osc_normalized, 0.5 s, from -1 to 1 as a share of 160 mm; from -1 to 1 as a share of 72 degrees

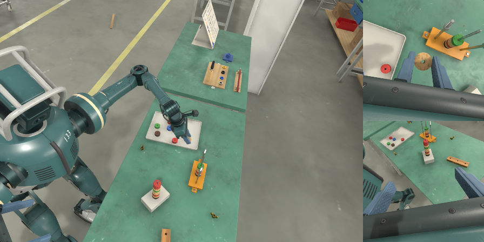R 303 -199 354, 29 81 -50, 95 -31 4, 110. L 448 442 169, 43 24 -87, 47 -89 -1, 31. Base. Camera 683 -264 1045, -26 64 -72, 86 50 14

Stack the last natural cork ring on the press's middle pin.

[0.000, 0.000, 0.000, 0.000, 0.000, 0.000, -1.00, 0.445, -0.299, 0.162, -0.002, 0.003, -0.134, 1.00, 0.000, 0.000, 0.000]
